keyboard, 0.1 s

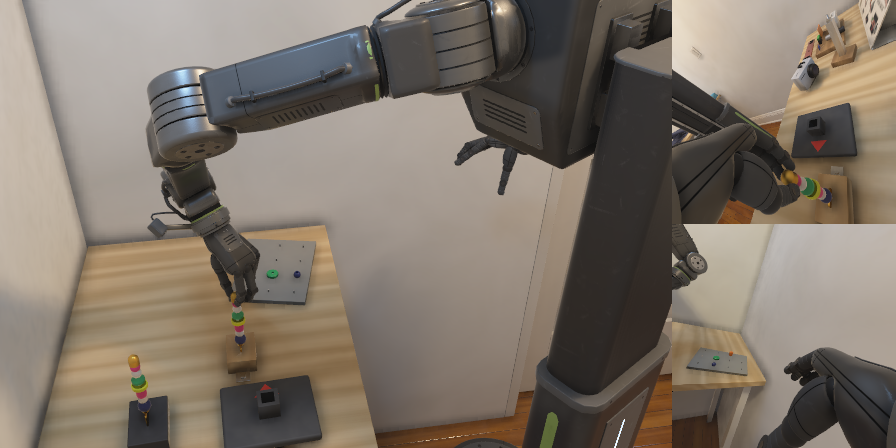R 272 677 1150, -49 86 -15, -76 -34 55, 81, tips 13 -10 103, 18 89 104, 3 90 105, -11 90 102, -24 88 86. L -173 738 872, 0 100 0, -77 0 64, 11, tips 12 -28 104, 19 -53 105, 5 -51 104, -9 -36 47, -18 -36 43. Base. Camera 882, 0 57 82, 100 1 0

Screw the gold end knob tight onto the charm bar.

L> q12 z4 middle 0 -1 0
